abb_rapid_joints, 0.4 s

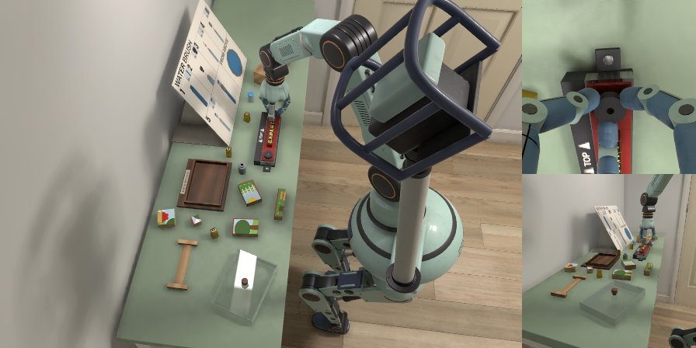R joints 32 20 107 8 44 165, 375 -247 47, 0 0 -100, -92 39 0, 22, tips 0 -18 146, 16 10 146, -18 9 146. Torso joints 187. Base. Camera 90 792 1243, 17 -54 -82, -95 -30 0
MoveAbsJ [32.4,20.0,107.0,8.2,44.4,165.0], vmax, fine, tool0;
g_MoveTo 21.6;
Set_thumb [0.0,-17.5,146.1];
Set_index [16.3,9.7,146.4];
Set_middle [-17.7,9.0,145.8];
Set_torso [186.9];
Set_base [0.0,0.0,0.0];

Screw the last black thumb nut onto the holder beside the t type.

MoveAbsJ [32.5,19.8,107.2,8.3,44.3,161.4], vmax, fine, tool0;
g_MoveTo 7.2;
Set_thumb [0.0,-15.5,145.1];
Set_index [13.4,7.7,145.5];
Set_middle [-14.6,8.0,144.8];
